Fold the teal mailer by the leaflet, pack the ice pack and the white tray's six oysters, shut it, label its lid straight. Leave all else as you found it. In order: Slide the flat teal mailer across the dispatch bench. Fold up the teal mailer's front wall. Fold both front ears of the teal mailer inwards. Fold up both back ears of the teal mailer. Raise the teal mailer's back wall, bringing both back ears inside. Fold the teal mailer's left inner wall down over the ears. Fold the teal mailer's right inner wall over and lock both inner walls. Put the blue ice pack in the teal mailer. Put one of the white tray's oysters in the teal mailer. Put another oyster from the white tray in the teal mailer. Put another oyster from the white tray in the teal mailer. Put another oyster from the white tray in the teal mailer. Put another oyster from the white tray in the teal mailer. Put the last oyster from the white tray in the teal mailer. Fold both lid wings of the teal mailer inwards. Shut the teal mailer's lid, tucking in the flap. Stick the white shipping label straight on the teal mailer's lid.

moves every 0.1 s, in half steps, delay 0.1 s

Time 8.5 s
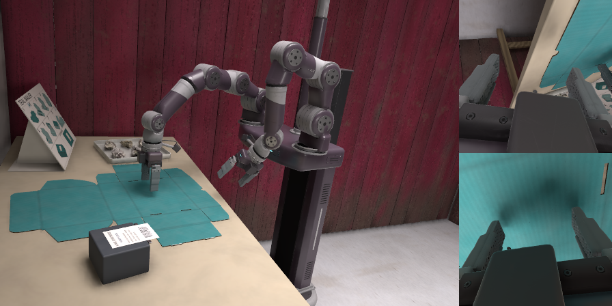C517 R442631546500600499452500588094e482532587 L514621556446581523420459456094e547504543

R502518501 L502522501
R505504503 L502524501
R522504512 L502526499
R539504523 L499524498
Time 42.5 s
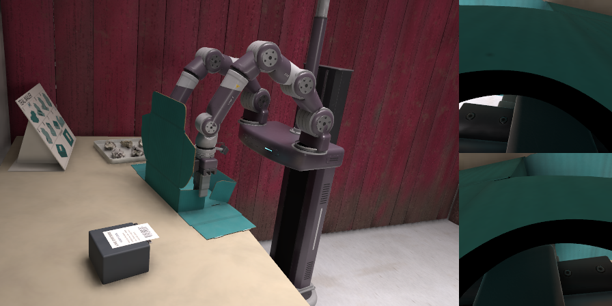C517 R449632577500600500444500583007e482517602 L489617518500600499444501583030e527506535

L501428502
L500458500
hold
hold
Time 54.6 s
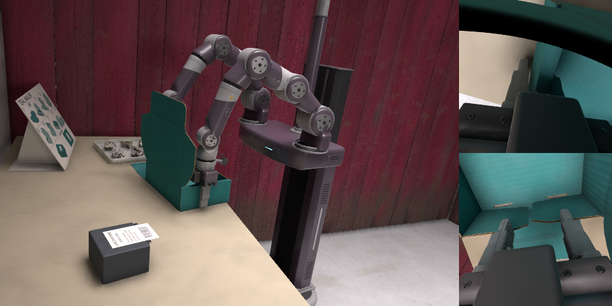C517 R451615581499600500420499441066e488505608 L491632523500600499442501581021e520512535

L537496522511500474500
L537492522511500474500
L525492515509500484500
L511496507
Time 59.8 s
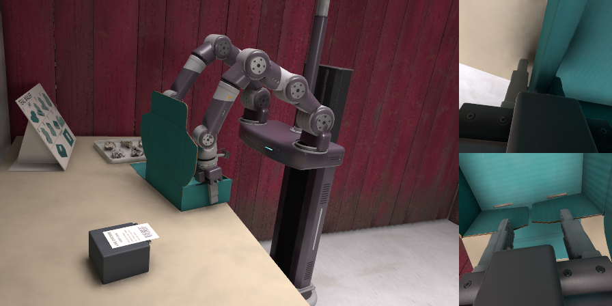C517 R451615581499600499419499441066e488504608 L499630528519598508441505581022e519512536

hold
hold
L500508500
L500518500
L500522500501502498500
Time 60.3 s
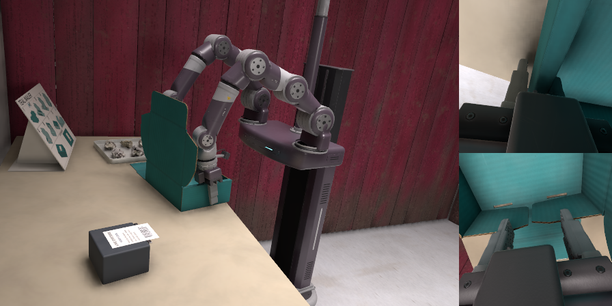C517 R451615581499600499419499441066e488504608 L499631528519598508441505581022e519513536

L502520501
L502518501
hold
hold
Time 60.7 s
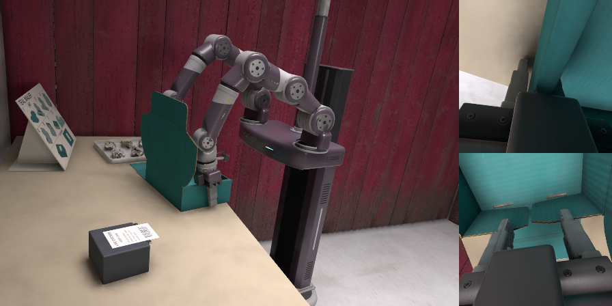C517 R451615581499600499419499441066e488505608 L499633528518598507441505581022e518515535

hold
hold
L504500501
L501488498501500496500
L485488488495500509500
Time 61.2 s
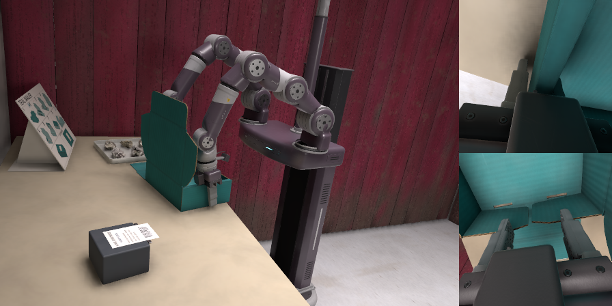C517 R451615581499600499419499441066e488505608 L499632528518598507441505581022e518514536

L471496478490502520500
L469504477487502524500
L474508483490500520478
L484506490495500511500
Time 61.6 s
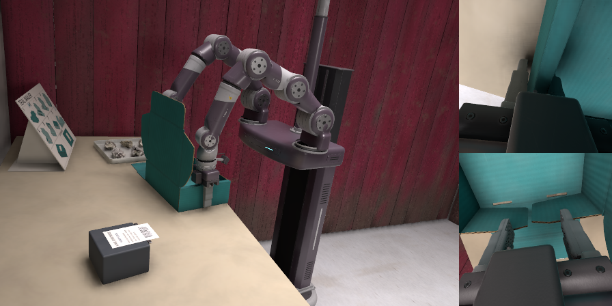C517 R451615581499600500419499441065e488505608 L493632524504600500442502581020e520512535

hold
hold
R505504503
R503478503
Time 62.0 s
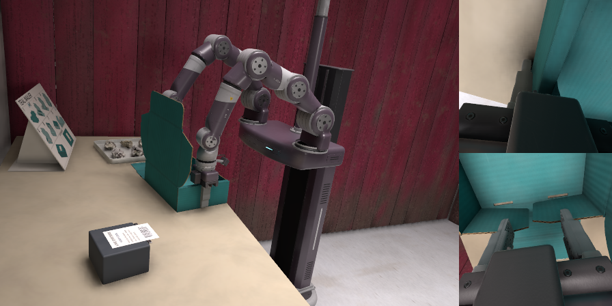C517 R451615581499600499419499441066e488505608 L492633523502600500442501582013e520513535

R501450504499506496493 L497502495
R491446518494532492500 L494502484498504501500
R482460535487558486490 L487500470498510501500
R474478545484570481500 L483498462498512499500
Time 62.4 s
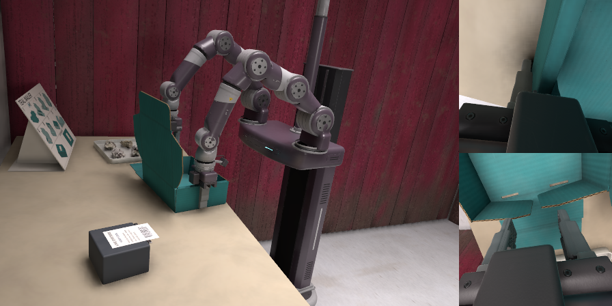C517 R450606584503600496411501454050e490500611 L490633520501600500444501583013e520513534

R473492549482576481493 L483498464498510499500
R473498549482576481500 L489498478498506499500
R473496549482578481492
R471496546484578483500
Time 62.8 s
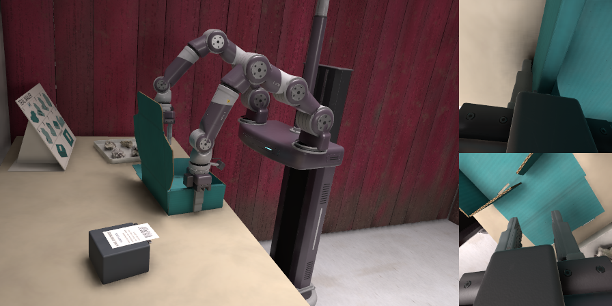C517 R443605594511597478401513509035e485500622 L487633514501600500450501587013e520515531

R471496548484576483491
R471496548482576483500
R469498546482574483494
R470498544484570483500
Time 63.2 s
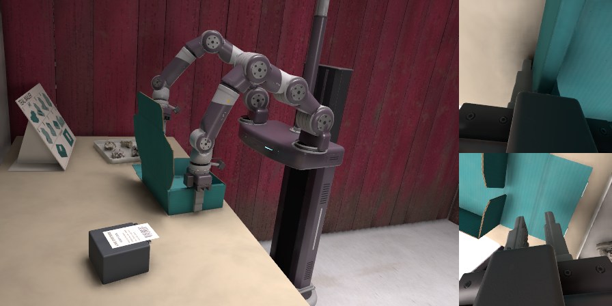C517 R436604604505592461425530560020e481501633 L487633514501600499450501587013e520515531

R473496540488562484500
R486496523494536492500
R498498508 L502500499
R502498501500500500500
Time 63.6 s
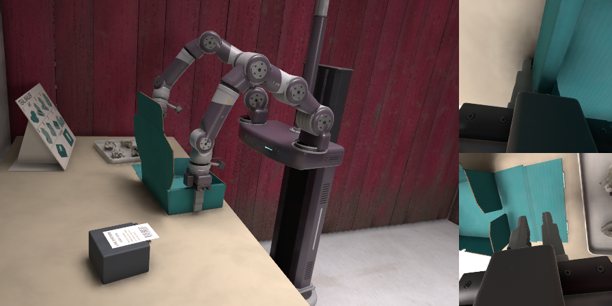C517 R431604611497588453455541579020e480501640 L487633514501600499450501587013e520515531

R502498499
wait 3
R504498499
L502500499
R504498501
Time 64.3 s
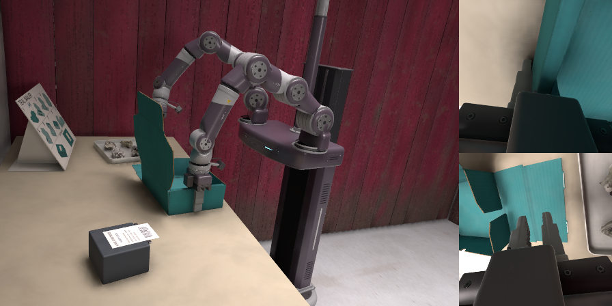C517 R431604611498588453454541579020e480501640 L487633514501600499450501587013e520515531

hold
hold
hold
R490514514496502499500
R478532529492502498497 L502502499
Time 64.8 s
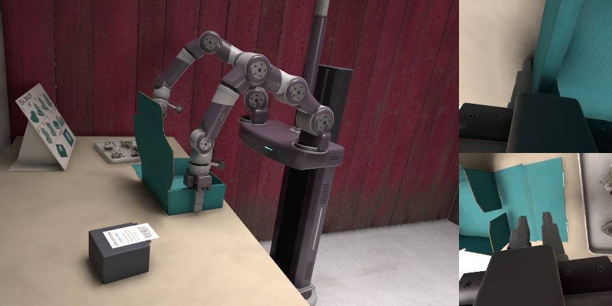C517 R432604611498588453454541579020e480501640 L487633514501600499450501587013e520515530

R469548539491502495500 L502502499505500503500
R469558539489504495500 L502500499512500507500
R482556522 L502500499516500510500
R497550505496502499500 L503500497518500511500
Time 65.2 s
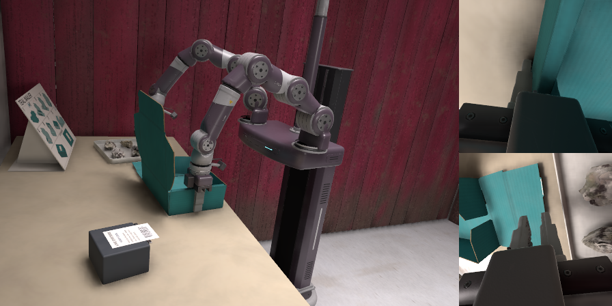C517 R425614619500585447457548576017e471512646 L487633514498600504450496587013e521515529

R504528499 L503500497518500511500
R505508495500500500497 L502500499516500509500
R513508483500500500497 L502500499509498506500
R519516468 L502500499503498503500
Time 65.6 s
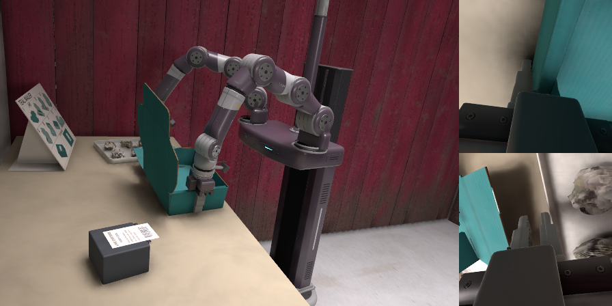C517 R425621619501584445458550576014e468518647 L487633514491598516451482585013e523516524

R523520461
R523514459 L502500501500500500500
R526490457 L502502501497500497500
R525468459498500499519 L502502501491500495500
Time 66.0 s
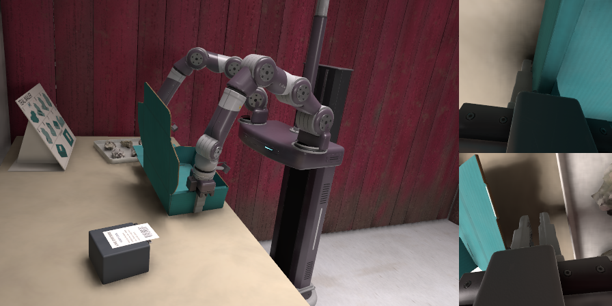C517 R429625611501584445458550576014e468519642 L488633514491598517451481585013e524516523

R529460454492500498500 L501502502489500493500
R531462446489500495522 L501502502488500493500
R535470439486500492500 L501502502488500493500
R535480437484498491523 L501502502489500493500
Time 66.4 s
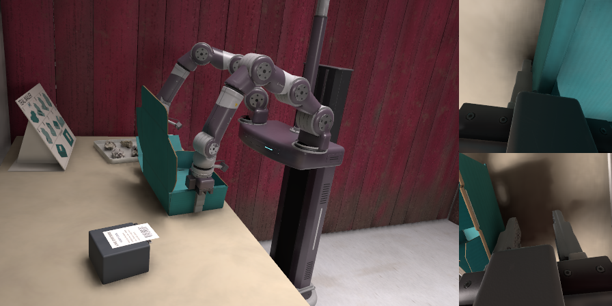C517 R435617601502581441459554574050e473513638 L488633514496600509450490586013e522515526

R535484437486498492500 L501508502489500493500
R538486436488500493500 L501512502489500495500
R537486438489500495500 L501512502491500495500
R535486439493500496493
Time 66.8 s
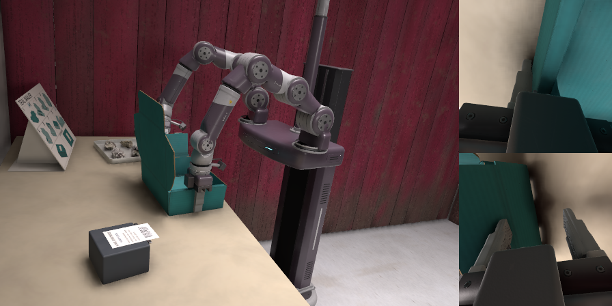C517 R443614587507574434463564567072e475512632 L487633514500600500450500587013e520515530

R535490439
R533496440502498499491
R527514453526492503500
R520532470550488507500
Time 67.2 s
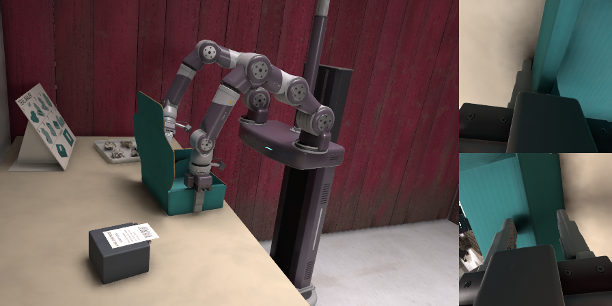C517 R449612575508573432464566566057e479511624 L487633514501600499450501586013e520515530

R511536482561488510500
R504532493567490512495
R501546496565494513500
R500572500555498513493
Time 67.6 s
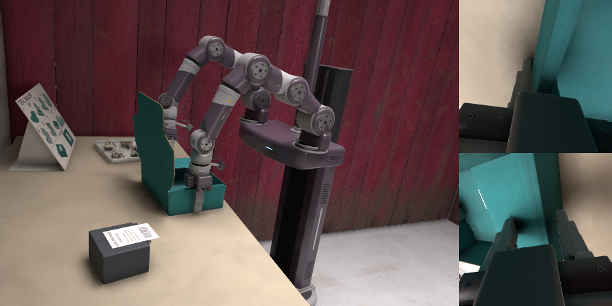C517 R452616571508594468454532583055e483506610 L487633514500600499450501586013e519516530

R496502501502500501500 L498502499500500500500
R493502502501500502505
R496504501503500505500
hold
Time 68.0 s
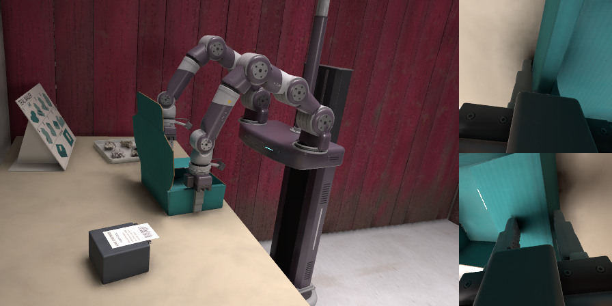C517 R451615570510596472453529584054e483506609 L487633514500600499450501586013e520515530

L502502501
hold
hold
hold
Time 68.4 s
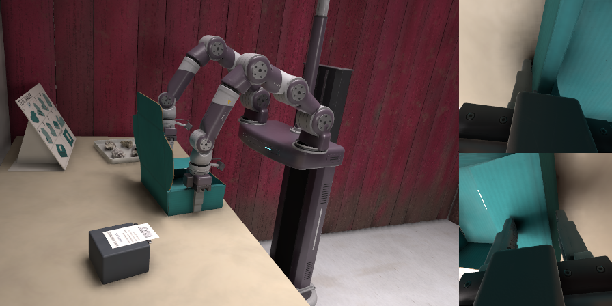C517 R451616570508596473453527584054e484506609 L487633513500600499450501586013e520515530

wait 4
L502498501
hold
hold
hold
L500498500500500500510
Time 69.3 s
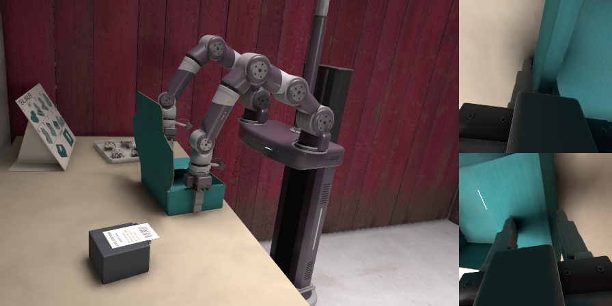C517 R451616570508596473453527584055e484506609 L487633513500600499450501586013e520515530

L500498500500500500506
hold
L505490503501500496500
L511476505502500492500
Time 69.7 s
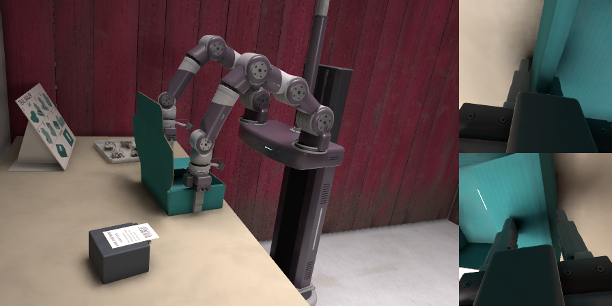C517 R451616570508596473453527584055e484506609 L487633514501600500450501586019e520515530

L520474510506500485500
L533486517511500476500
L540492521512502470500
L542494522513502466500
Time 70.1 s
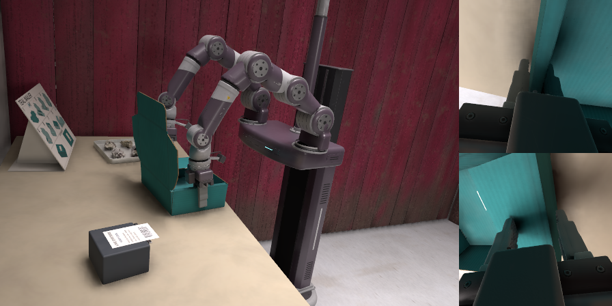C517 R452616571508596473453527584054e484506609 L492629516514599505450502586019e520514531

L538496521512500470500
L531502517508500477500
L520504510504502486500
L509502505502502494500
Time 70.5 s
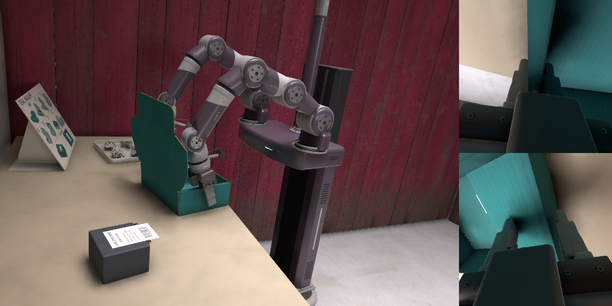C517 R451616570508596473453527584055e484506609 L499628520533594513451505587020e518518530

hold
L502500501501500498497
hold
L502500499500502500497
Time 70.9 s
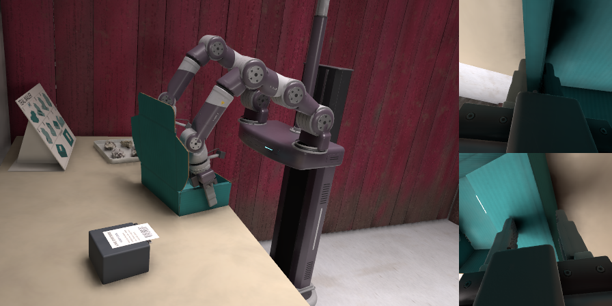C517 R451616570508596473453527584054e484506609 L499628520534593514451505587020e517519530

L502506499498502499500
L502512501498502499497
L502518501
L502524501
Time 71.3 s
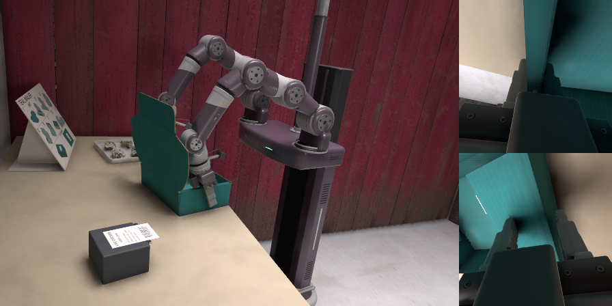C517 R451615571508596473453527584054e484506609 L499629520533593514451504587020e517519530

L504526501
L506528502
L508528502
hold
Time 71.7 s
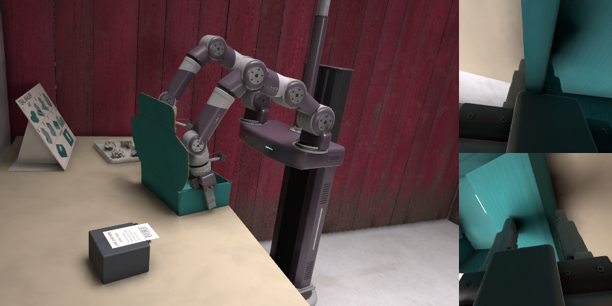C517 R452615571508596473453527584055e483506609 L499631520529595512451504587020e517520530

hold
hold
hold
hold
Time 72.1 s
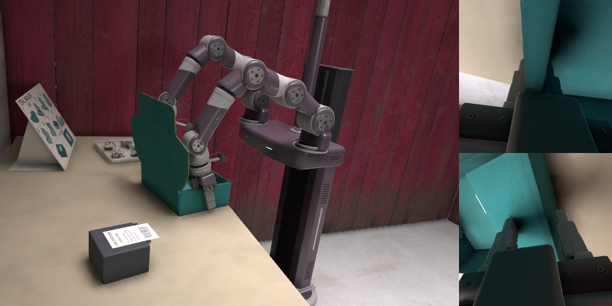C517 R452615571508596473453527584055e483506609 L498631520529595511451505587019e517520530

hold
hold
hold
hold
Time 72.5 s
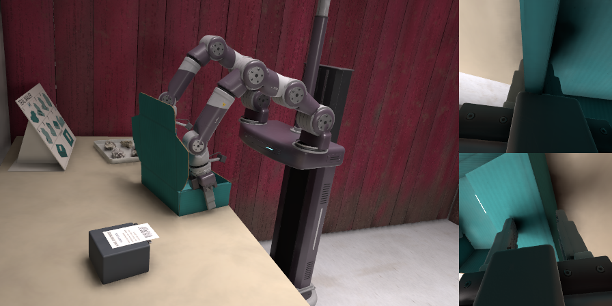C517 R452615571508596473453527584055e484506609 L498631520529595511451505587019e517520530

hold
hold
hold
hold
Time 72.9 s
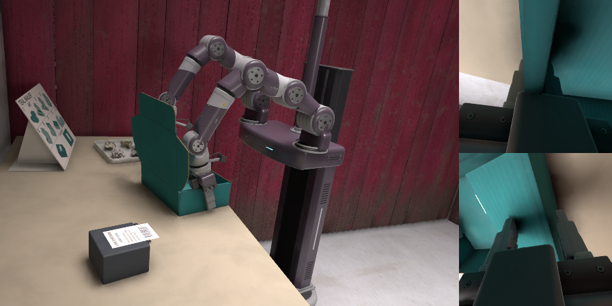C517 R452615571508596473453527584055e484506609 L498632520529595511451505587019e517520530

hold
hold
L509522505
L509524505
L509526505
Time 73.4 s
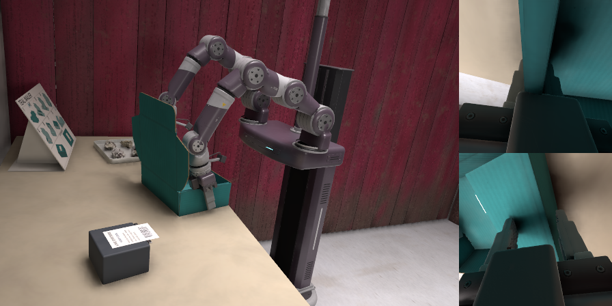C517 R452615571508596473453527584054e484506609 L498632520529595511451505587019e517520530

R498502499 L509528505
hold
hold
L511526505
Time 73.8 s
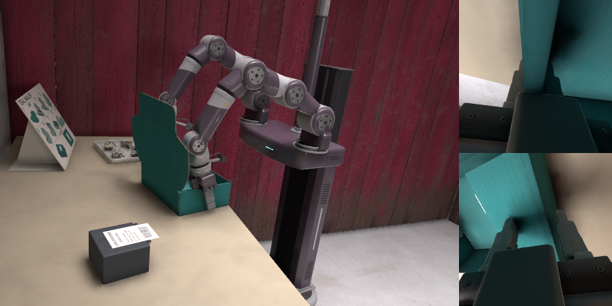C517 R452615571508596473453527584055e483506609 L498632519528595511451505587019e517520530

hold
hold
L511526505506500485496
L511528505506500485508
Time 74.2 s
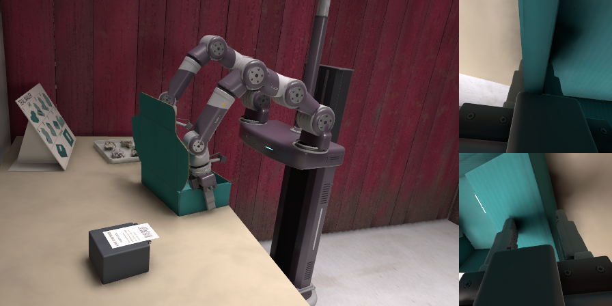C517 R452615571508596473453527584055e483506609 L498632519528595510451505587019e517520530

hold
hold
L511530505
hold
